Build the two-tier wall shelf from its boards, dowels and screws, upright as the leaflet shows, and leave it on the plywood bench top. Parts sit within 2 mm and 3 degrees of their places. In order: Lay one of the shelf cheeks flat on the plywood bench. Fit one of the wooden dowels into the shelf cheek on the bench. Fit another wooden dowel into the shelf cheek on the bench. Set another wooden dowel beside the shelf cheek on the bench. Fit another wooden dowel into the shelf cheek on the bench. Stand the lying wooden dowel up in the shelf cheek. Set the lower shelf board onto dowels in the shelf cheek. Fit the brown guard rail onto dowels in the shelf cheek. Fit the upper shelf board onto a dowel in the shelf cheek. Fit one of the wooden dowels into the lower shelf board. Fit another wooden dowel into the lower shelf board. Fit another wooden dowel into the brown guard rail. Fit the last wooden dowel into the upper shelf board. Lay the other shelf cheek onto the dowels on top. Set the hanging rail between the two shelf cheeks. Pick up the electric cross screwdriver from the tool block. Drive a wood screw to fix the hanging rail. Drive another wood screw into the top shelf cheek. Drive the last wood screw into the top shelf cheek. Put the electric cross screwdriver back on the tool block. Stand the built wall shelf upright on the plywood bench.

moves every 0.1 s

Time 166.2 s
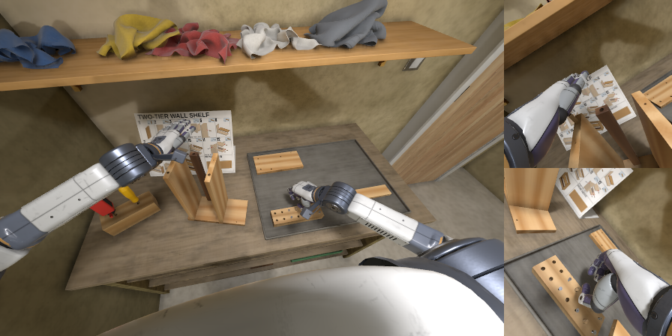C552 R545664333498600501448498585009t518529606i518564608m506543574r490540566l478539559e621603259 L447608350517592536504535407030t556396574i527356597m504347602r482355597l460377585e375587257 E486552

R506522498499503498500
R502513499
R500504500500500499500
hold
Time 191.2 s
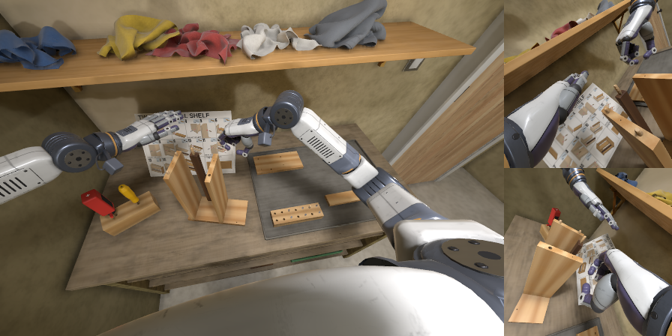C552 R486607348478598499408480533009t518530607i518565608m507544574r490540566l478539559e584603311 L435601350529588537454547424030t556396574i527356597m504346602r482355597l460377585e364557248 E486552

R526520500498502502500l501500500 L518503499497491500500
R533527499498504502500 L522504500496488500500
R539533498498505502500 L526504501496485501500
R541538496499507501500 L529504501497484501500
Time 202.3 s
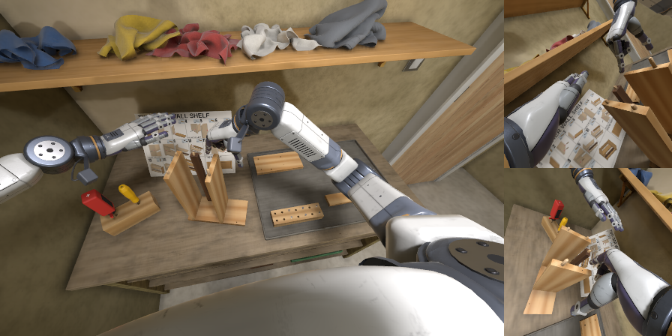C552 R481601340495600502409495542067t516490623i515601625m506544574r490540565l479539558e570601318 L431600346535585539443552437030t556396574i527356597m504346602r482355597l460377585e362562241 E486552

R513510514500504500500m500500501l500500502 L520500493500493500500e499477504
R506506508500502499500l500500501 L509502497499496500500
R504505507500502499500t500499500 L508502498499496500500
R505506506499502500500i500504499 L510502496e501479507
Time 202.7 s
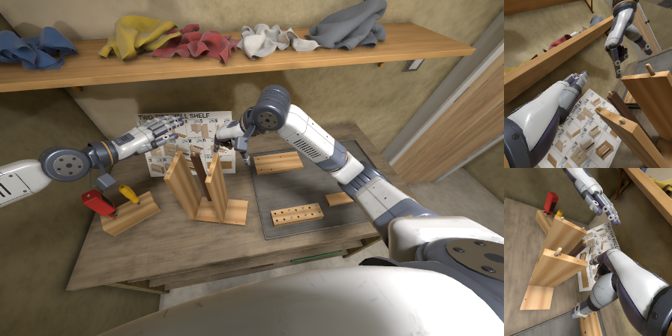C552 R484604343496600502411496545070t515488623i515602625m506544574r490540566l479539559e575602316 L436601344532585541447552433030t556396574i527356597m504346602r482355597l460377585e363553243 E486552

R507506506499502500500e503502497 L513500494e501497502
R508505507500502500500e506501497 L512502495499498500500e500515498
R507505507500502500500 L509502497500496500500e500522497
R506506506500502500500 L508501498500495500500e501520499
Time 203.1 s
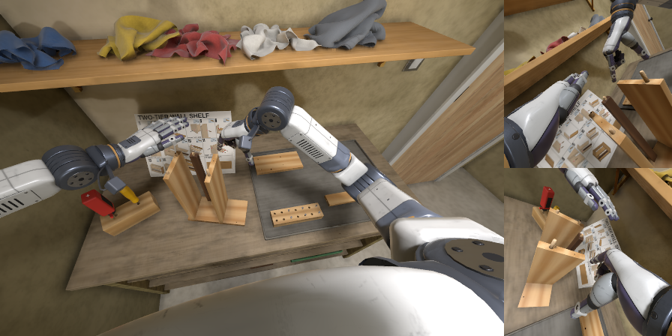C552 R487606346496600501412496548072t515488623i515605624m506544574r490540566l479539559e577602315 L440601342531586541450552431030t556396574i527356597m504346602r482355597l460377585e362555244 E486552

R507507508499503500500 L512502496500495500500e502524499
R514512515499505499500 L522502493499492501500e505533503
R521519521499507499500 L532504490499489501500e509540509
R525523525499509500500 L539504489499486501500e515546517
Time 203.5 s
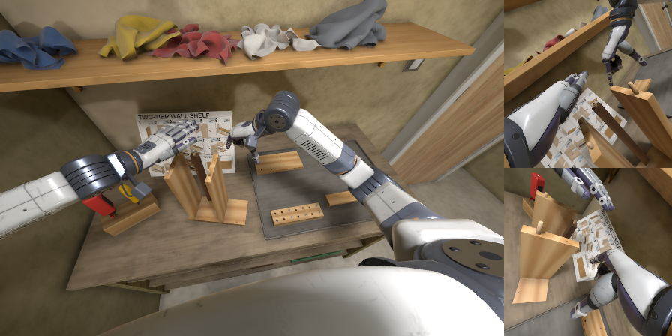C552 R493612352497600500416497554072t515488623i515605624m506544574r490540566l479539559e581603313 L450603339525586544458550424030t556396574i527356597m504346602r482355597l460377585e365568245 E486552

R528526528498511500500 L544504487499485501500e522546527
R529529530498512500500 L546505486499484501500e530545536
R529531530498512499500 L543505487499485501500e536540540
R530533530498513499500 L537509489499487501500e536535535
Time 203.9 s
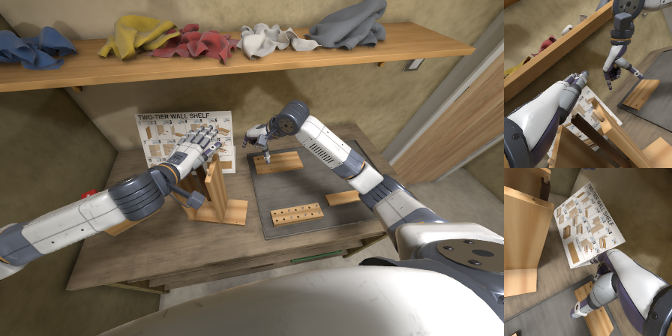C552 R505624365498600497426500568072t515488623i515605624m506544574r490540566l479539559e587605308 L468604334515587546476549416030t556396574i527356597m504346602r482355597l460377585e376586258 E486552

R530532530498514499500 L527515492500491501500
R528532528498514499500 L516515495500495501500
R527533528499514499500 L507509497
R527533527499515499500 L501502499500499500500
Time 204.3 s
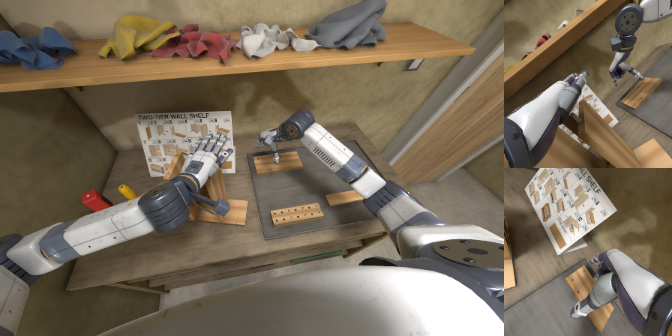C552 R517638377498600495442503581072t515488623i515605624m506544574r490540566l479539559e590607304 L473609332511588547481548414030t556396574i527356597m504346602r482355597l460377585e384595264 E486552

R528534528499516498500
R528535528500516498500
R527534528501516498500
R526534528501516498500
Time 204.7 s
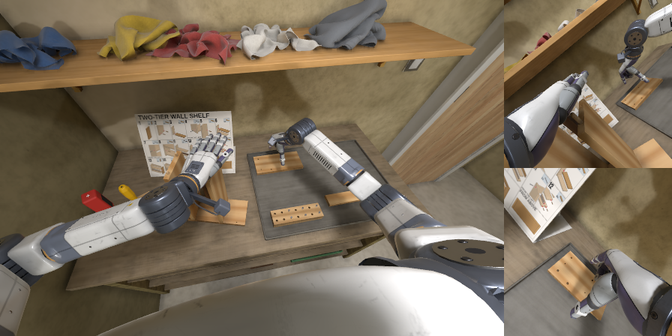C552 R528652388499600494462505592072t515488623i515605624m506544574r490540566l479539559e588609303 L474609332511587547482548414030t556396574i527356597m504346602r482355597l460377585e385595264 E486552

R526534527501517498500
R522533524501515498500
R517531519501512498500
R510529512502508499500
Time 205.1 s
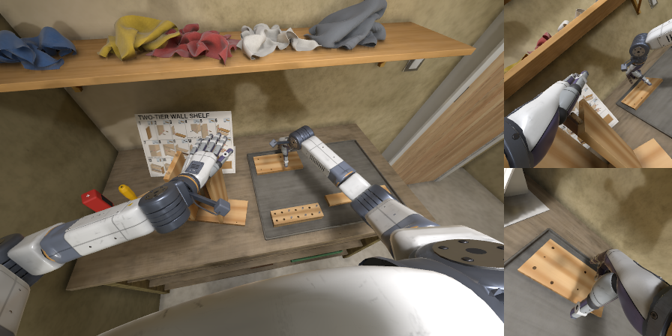C552 R537666397500600495481505598072t515488623i515605624m506544574r490540566l479539559e583611304 L474609332511587547482548414030t556396574i527356597m504346602r482355597l460377585e385595264 E486552

R504527506
R500520501
R500510500500500499500
hold
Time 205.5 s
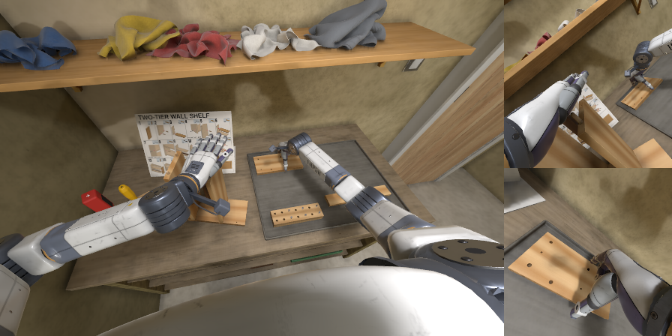C552 R538673398501600495482505598072t515488623i515605624m506544574r490540566l479539559e580613303 L474609332511587547482548414030t556396574i527356597m504346602r482355597l460377585e385595264 E486552

hold
L500511500
L500521500
L500523500
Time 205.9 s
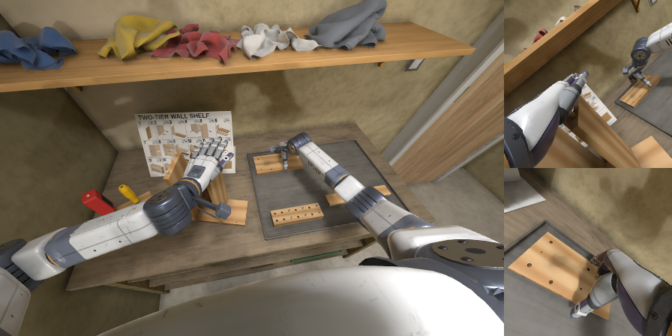C552 R538673398501600495482505598072t515488623i515605624m506544574r490540566l479539559e580613303 L473615332511588547482548414030t556396574i527356597m504346602r482355597l460377585e385597262 E486552

L500517500
L500516500e500503496
L500517500e500503496
L500523500
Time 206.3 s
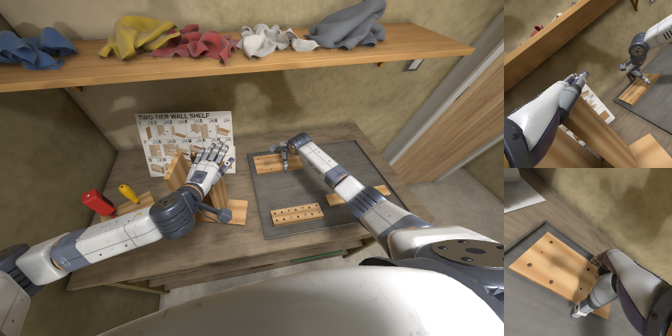C552 R538673398501600496482504598072t515488623i515605624m506544574r490540566l479539559e580613304 L474619333511587548482549415030t556396574i527356597m504346602r482355597l460377585e385599261 E486552

L500529501
L499533501
L499537501
L499538501
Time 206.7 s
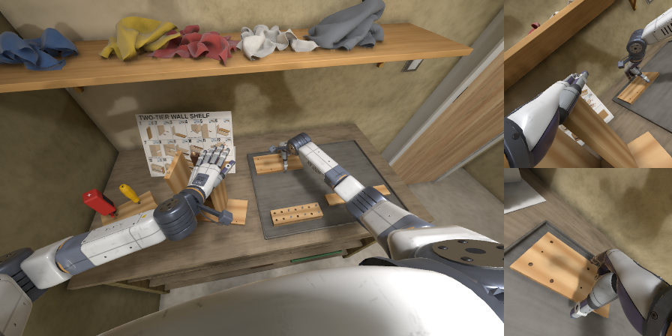C552 R538672399501600496482504598072t515488623i515605624m506544574r490540566l479539559e579613305 L474622334511587548481550415030t556396574i527356597m504346602r482355597l460377585e385601261 E486552

L499502504500500500500
hold
hold
hold
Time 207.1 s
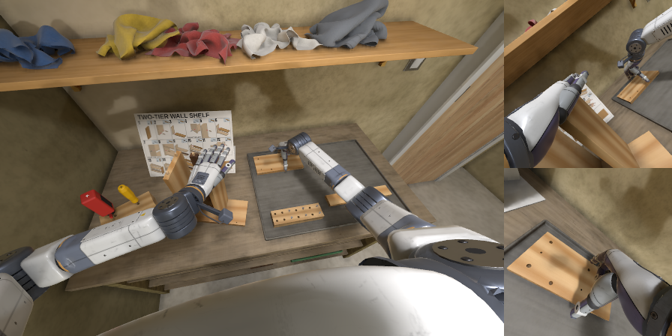C552 R538673397501600495482505598072t515488623i515605624m506544574r490540566l479539559e580613302 L474622333511588547480548415030t556396574i527356597m504346602r482355597l460377585e386601258 E486552

hold
hold
L500493500
L498485502500500499500e498490506
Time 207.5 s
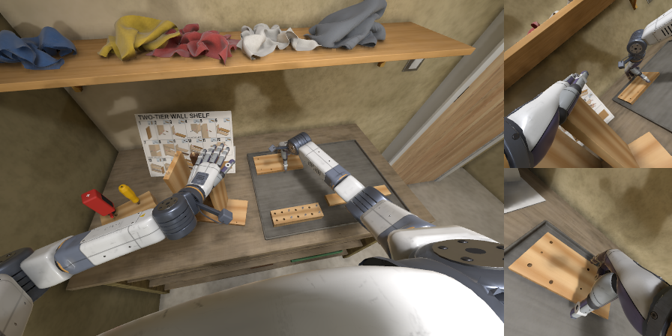C552 R538673398501600496482505598072t515488623i515605624m506544574r490540566l479539559e580613303 L474620333511587548481549415030t556396574i527356597m504346602r482355597l460377585e386601259 E486552

L491478506499498498500
L482479511497496497500
L473485516495495496500
L467493520494494495500
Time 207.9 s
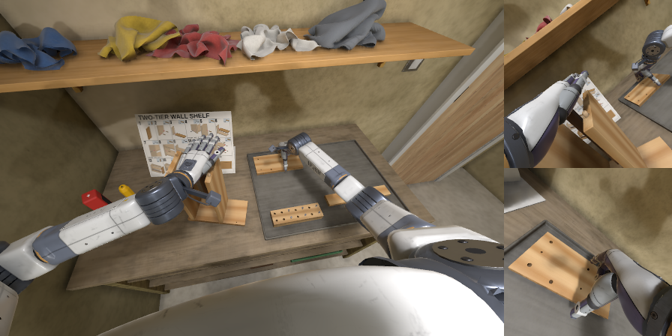C552 R538673398501600496482505598072t515488623i515605624m506544574r490540566l479539559e580613304 L465614338512589544488545412030t556396574i527356597m504346602r482355597l460377585e382595261 E486552

L465499522494493494500
L466499522494493494500
L468499520495494495500e488485494
L472501516495495496500
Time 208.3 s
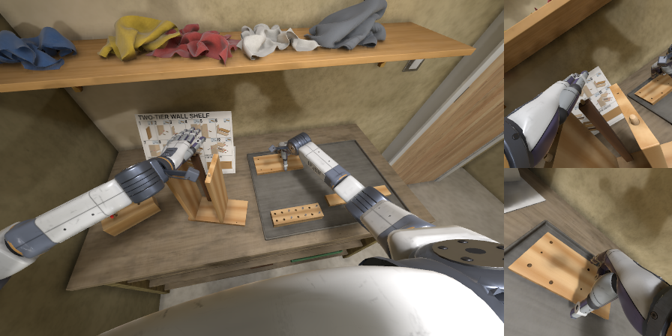C552 R538673398501600495482505598072t515488623i515605624m506544574r490540566l479539559e580613303 L452613346516591538499538408030t556396574i527356597m504346602r482355597l460377585e377589257 E486552

L479505512496496497500
L487509508498497498500
L494513504
L498515502
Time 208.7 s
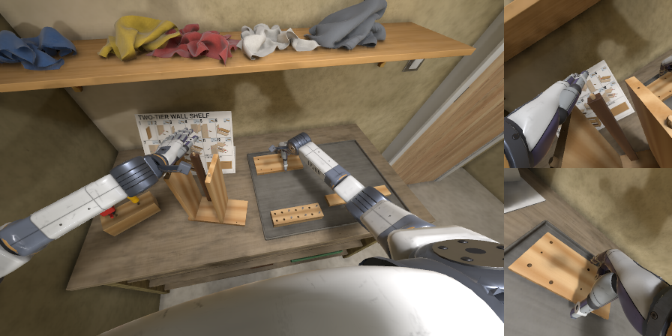C552 R538673398501600495482505598072t515488623i515605624m506544574r490540566l479539559e580613303 L447617349517592536504536407030t556396574i527356597m504346602r482355597l460377585e375588256 E486552

L500516500
L500516500
L501517499
L500520499
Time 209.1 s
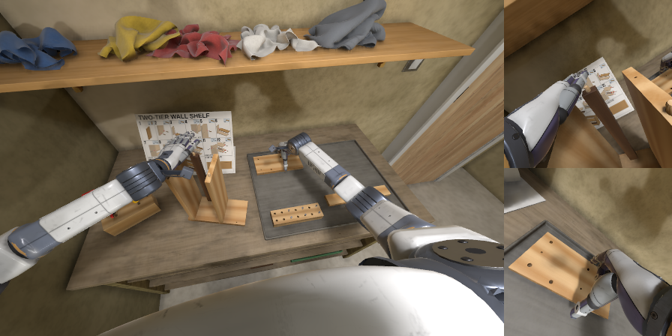C552 R538673398501600496482504598072t515488623i515605624m506544574r490540566l479539559e580613304 L447621350517592536503536407030t556396574i527356597m504346602r482355597l460377585e376590255 E486552

L500527499
L500533500
L500536500e504514492
L498502504500500499500e500500499
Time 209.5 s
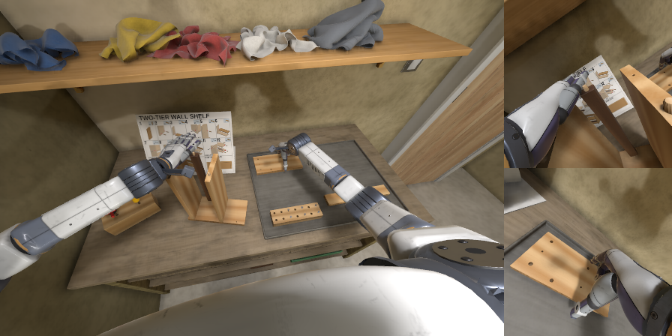C552 R537673399501600496482504598072t515488623i515605624m506544574r490540566l479539559e579613305 L446623351515593533502533406030t556396574i527356597m504346602r482355597l460377585e376590258 E486552

L498502505500500499500
L500501506
hold
hold
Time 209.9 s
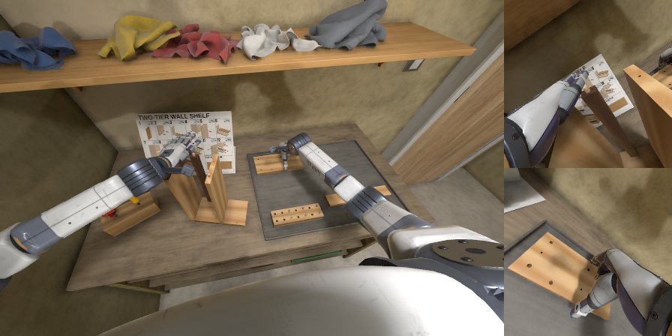C552 R538673398501600495482505598072t515488623i515605624m506544574r490540566l479539559e580613303 L447623350515593533502533406030t556396574i527356597m504346602r482355597l460377585e376589256 E486552

L500500498
Ri500501500
Rt500497499i501505498m499501505r500500501
Rt500489495i503513494m498512524r499501515l500499505
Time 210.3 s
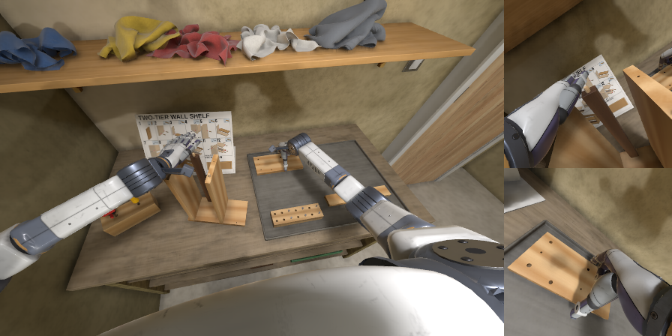C552 R538673398501600495482505598074t515486622i515607623m506544578r490540567l479539560e580613303 L447622350516593533502533406030t556396574i527356597m504346602r482355597l460377585e376590256 E486552

Rt498483490i505518490m497546540r496524541l499507530
Rt500481486i505521485m498576529r494564545l495540545
Rt500487488i503516487m500573507r497580523l489578523
Rt499493493i502511489r500565497l491577493
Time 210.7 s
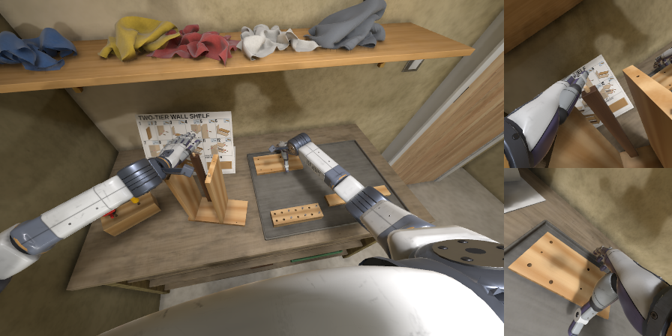C552 R538673398501600495482505598096t515465608i521629609m504623612r485610614l471597603e580613303 L447622350515593533502533406030t556396574i527356597m504346602r482355597l460377585e376590256 E486552

Ri501503496r503531490l496545479
Rt501499499r502513493l501513488
R500501500l501504495 L500500500
R500508500 L500491500
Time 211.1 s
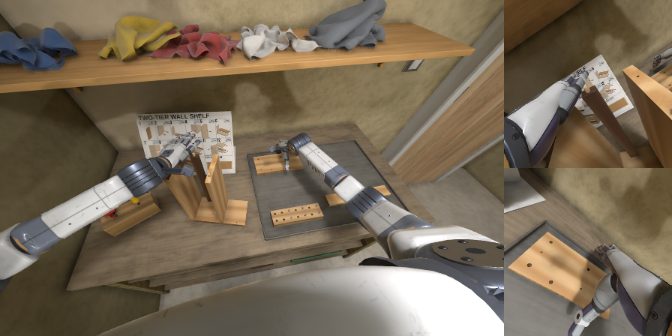C552 R538673398501600496482505598096t515464606i521630607m504630608r488631604l470623586e580613303 L447622350516593533502533406030t556396574i527356597m504346602r482355597l460377585e376590256 E486552

R500515500 L499480499
R499516500 L496466499502503500500
R500513500 L492460499503506501500
R500512500 L487467499504511501500
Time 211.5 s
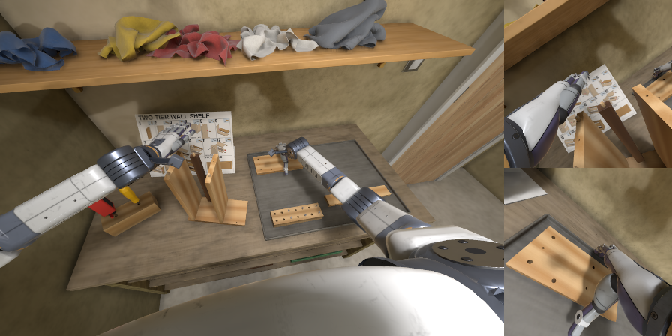C552 R538680398501600495482505598096t515464606i521630607m504630608r488631604l469625583e577614303 L445609350517592535496536407030t556396574i527356597m504346602r482355597l460377585e373584256 E486552

R500511500 L482481499505515501500
R499507500 L479491499505517501500
L479493500505517500500
L479494500505518500500
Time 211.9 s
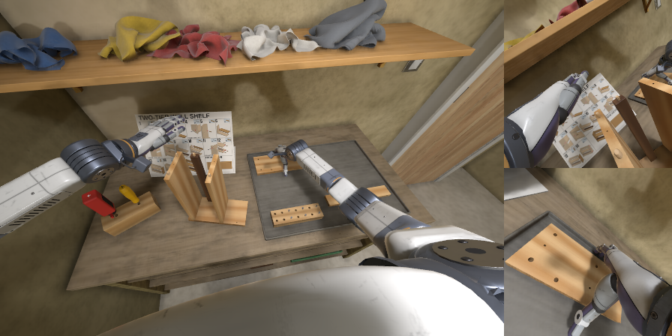C552 R537682398501600495482505598096t515464606i521630607m504630608r488631604l469625583e576614303 L437604350524590536474542413030t556396574i527356597m504346602r482355597l460377585e367575248 E486552

L479493499505517500500
L481494499505515501500e491471490
L483495500505513501500e495481494
L483495501504512501500e498497494
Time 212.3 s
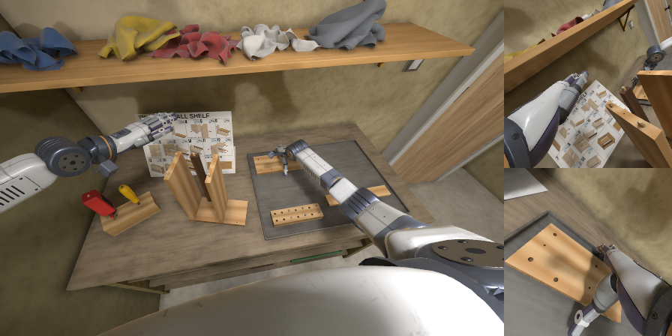C552 R537682398501600496482505598096t515464606i521630607m504630608r488631604l469625583e576614303 L429602350530588537456548424030t556396574i527356597m504346602r482355597l460377585e363564243 E486552

L482495501504513500500e500509494
L482494500505515500500
L481493500505517500500
L482494499505517501500
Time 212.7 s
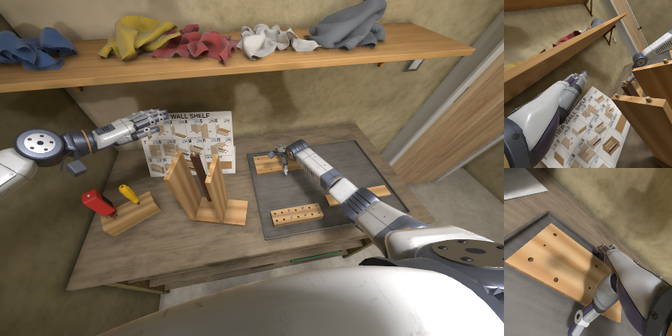C552 R538682398501600496482505598096t515464606i521630607m504630608r488631604l469625583e576614303 L422599350538585535441552438030t556396574i527356597m504346602r482355597l460377585e364569242 E486552

L485495500505514501500
R501501500 L490496500504510500500
L495498500
hold
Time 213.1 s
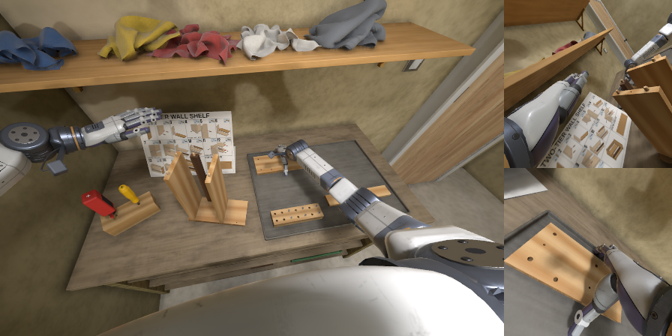C552 R538682398501600495482505598096t515464606i521630607m504630608r488631604l469625583e576614303 L418598349542584535434554448030t556396574i527356597m504346602r482355597l460377585e365572243 E486552

hold
Rt500504504i500492506m500493506r500493507l502494507
Rt500512510i500488510m500488510r500488510l503490511
Ri500488509m500488509r500487510l502490511
R500500500501500500500t500509507i500488509m500487509r500486509l501489509
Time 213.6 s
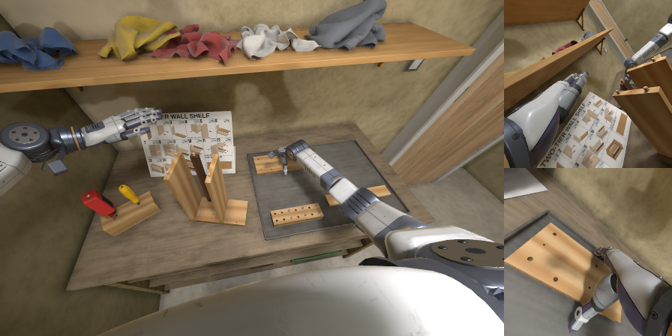C552 R538682398501600496482505598096t515473615i521620615m504620617r488620613l472616593e576614303 L418598349542584535434554448030t556396574i527356597m504346602r482355597l460377585e365572243 E486552

Rt500506503i500501499m500487508r500487508l500489509
R500501499t500504502m500487506r500488506l500490507
Rt500504502m500485504r500501499l500490506
R500504498500500500500t500505503m500485502l501492505
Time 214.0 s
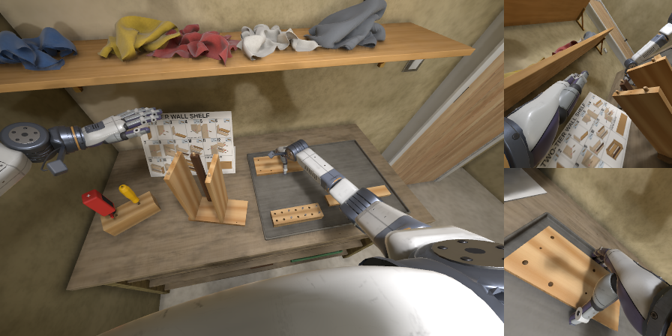C552 R538681399501600498482502598096t515480619i521621615m504610624r488609620l472603603e577615303 L418598350542584535434554448030t556396574i527356597m504346602r482355597l460377585e365572243 E486552

Rt500508504
R501505498t500509504m500501500
Rt500509502i500495502m500501500r500499500l500506497
Rt500534504i499484506m500493501r500496501l499509494
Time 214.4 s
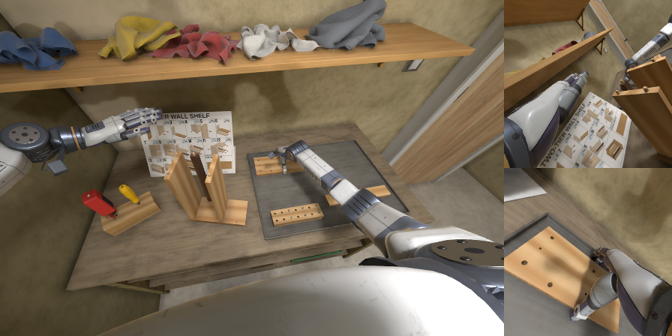C552 R538681399501600499482501598096t515485622i521620615m504608624r488614618l472599605e577615303 L418598350542584535434554448030t556396574i527356597m504346602r482355597l460377585e365572243 E486552

Rt502556499i499473508m500482502r500493502
Rt502560494i499473506m500476502r500494502
Rt502559493i499475505m500471502r500494502
hold
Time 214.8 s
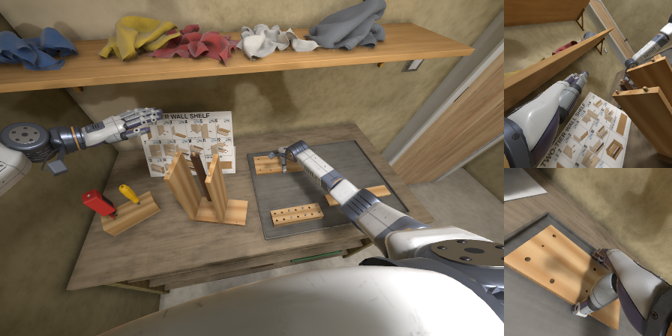C552 R538681399501600498482502598096t516493623i520612618m504611623r487611618l472604602e577615303 L418598350542584535434554448030t556396574i527356597m504346602r482355597l460377585e365572243 E486552

hold
hold
hold
hold
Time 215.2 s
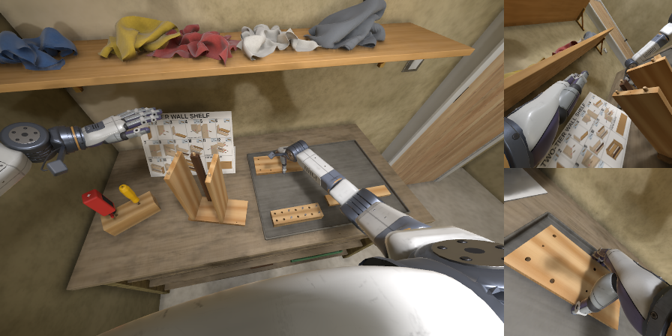C552 R538681399501600498482502598096t516493624i520612618m504611623r487611618l472604602e577615303 L418598350542584535434554448030t556396574i527356597m504346602r482355597l460377585e365573243 E486552

Lt516511504i499502502m500502501
Lt530540519i497507506m500504502r501502502l501500500
Rt501558493i500474505m501469502 Lt520574535i495511509m500514506r503504503l504499500
Lt483597537i496511508m500519505r504510506l507499499
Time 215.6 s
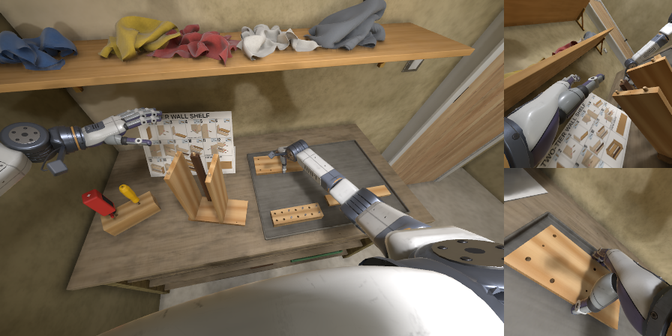C552 R538681399501600497482503598096t516493624i520612618m504611623r487611618l472604602e577615303 L418598350542584535434554448060t583433593i524363603m504353606r483358599l461377585e365573243 E486552

Lt439598518m500513502r504511505l508498499
Rt500557493r501493502 Lt440568498m500507499
Lt460537488m500503499r501504501
Lt484514491
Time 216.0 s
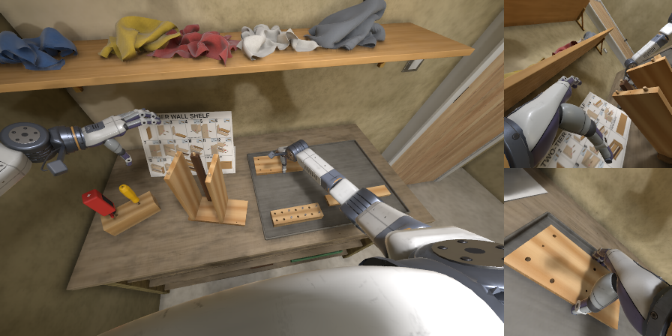C552 R538681399501600497482503598096t516493624i520612618m504611623r487611618l472604602e577615303 L418598350542584535434554448096t521532611i522370607m504369608r487369605l468376585e365572243 E486552

hold
Lt497501498
Lt499500499
R500502500 L502499501500501501500
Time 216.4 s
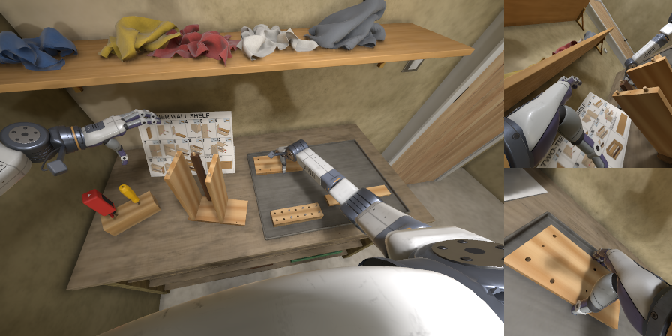C552 R538681399501600497482503598096t516493624i520612618m504611623r487611618l472604602e577615303 L418598350542584535434554448096t515536607i522370607m504369608r487370605l470377586e365573243 E486552

R500493500 L511496501503501502500
R500480499499500501500t499556493i501474505m501468502 L522491500507501504500
R501462495498499503500 L535485498511502506500
R502452489496497506500 L545480495515503508500e500492506
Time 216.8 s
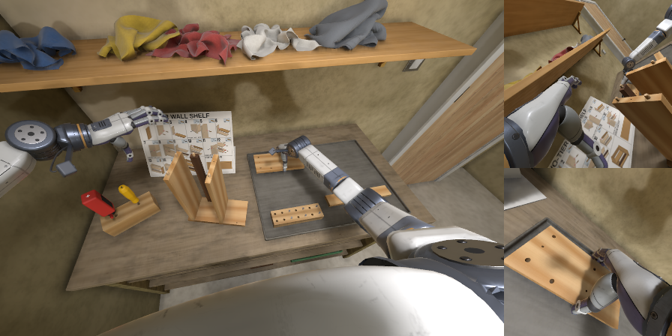C552 R538673397499600496482504598096t515493624i521612618m504611623r488611618l472605602e581613302 L426594349538583541430555454096t515536606i522370607m504369608r487370605l470377586e365572243 E486552

R503458481493496510500 L550480493516504507500e500492507
R503468476490494513500 L550480493516504506500
R503476474488494514500 L549483492516505505500
R502476474487494514500 L548484491517505505500
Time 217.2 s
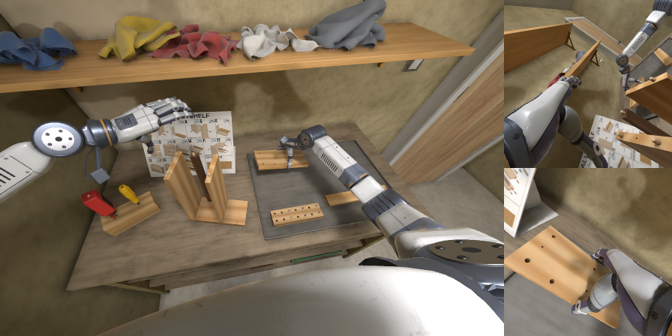C552 R538661389487598485475511596096t515493624i521612618m504611623r488611618l472605602e590611300 L444587348533576555423556469096t515536606i522370607m504369608r487370605l470377585e365569248 E486552

R501474473487494514500 L549485488517505504500
R500472472487494514500 L548486486517506502500
R499471471486494514500t499555494m501467502r500492503 L547487483517507501500
R498469472486494513500 L545489481517507500500
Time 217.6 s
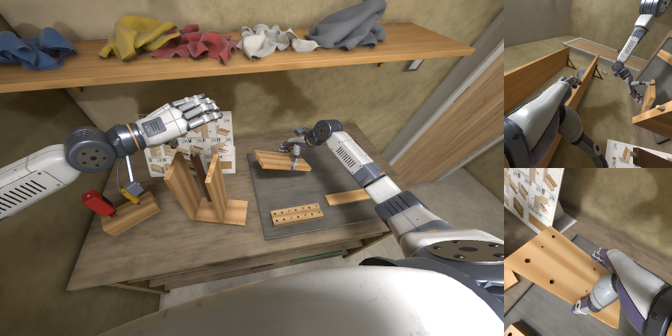C552 R538648376469588464462524590096t514493624i521612618m504612623r488612618l472605602e597608297 L466579343535561571418557492096t515536606i522370607m504369608r487370605l470377585e367569254 E486552

R496468473485495513500 L542490479517506499500
R494465473485495513500t501555494r500490503 L539491478518506497500
R492463474484496512500 L534492478518506496500
R490461474484496511500 L533494476518506496500
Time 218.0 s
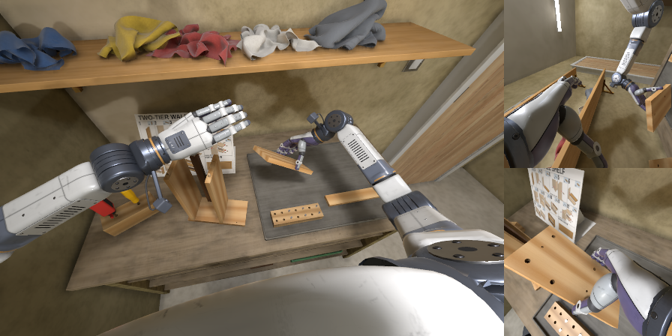C552 R535634364459572445452534581096t514493624i521612618m505612624r488611619l472605602e599607297 L483575334544541580420559514096t515536606i522370607m504369608r487370605l470377585e374584257 E486552

R489460476483497511500 L531495476517505496500
R488460477483497511500 L529495479516505495500
R487459479483498511500t502554494m500466501 L527498491513504496500
R486459481483498510500 L524501503509503497500
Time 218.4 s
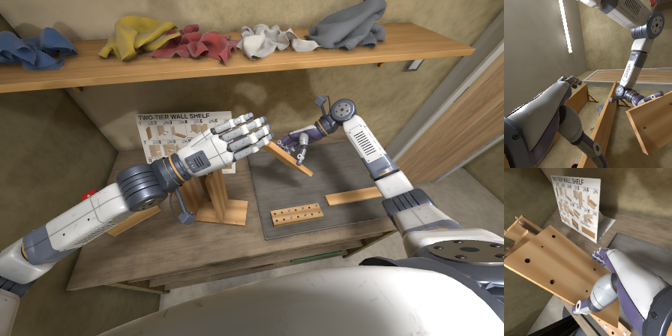C552 R530617353452551429443544570096t514493624i521612618m504612624r488611619l472605602e599606298 L496572327551519584425558532096t515536606i522370607m504369608r487370605l470377585e383598258 E486552

R485460483482498509500 L519503513
R485461485482499509500 L513503516
R485462486482499509500 L506502511
R486464486483499509500
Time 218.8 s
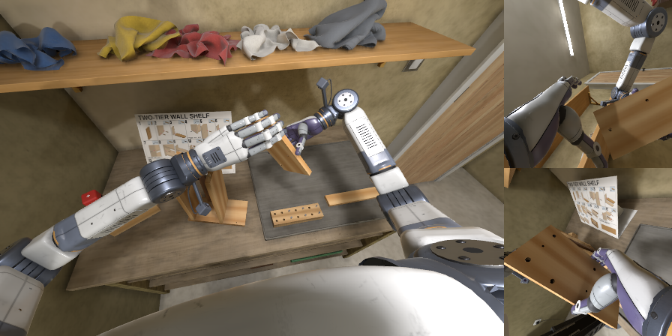C552 R524600346448525418436552557096t515493624i521612618m504611624r487611619l472606601e596606301 L502573332552516584427558535096t515536606i522370607m504369608r487370605l470377585e388600264 E486552

R485465487483500509500
R486467488483500509500
R487470490484500509500
R488474492486500508500
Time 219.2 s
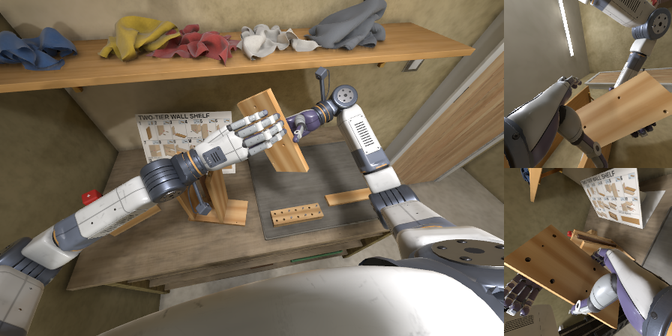C552 R518586341447499415429556544096t515493624i521612618m504611624r487611619l472606601e592607302 L502573332552516584427558535096t515536606i522370607m504369608r487370605l470377585e388600264 E486552

R490478493488501506500
R492482494490500505500
R496489496494500503500
R498496499i500474505m501465501l500501499
